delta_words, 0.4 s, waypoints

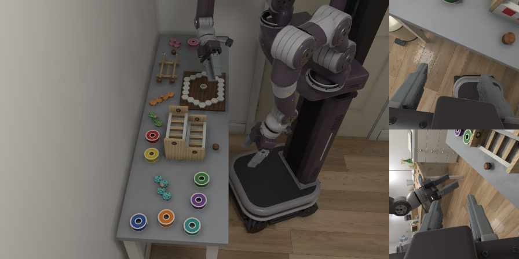R 72 873 1041, 17 48 -86, -39 84 39, 40. L 192 1019 783, -41 91 -6, -16 -1 99, 78. Base. Camera 1106, 0 75 66, 100 0 0

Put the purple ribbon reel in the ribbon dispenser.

R away 1 tipaway 0 L away 1 tipaway 0 B534557447
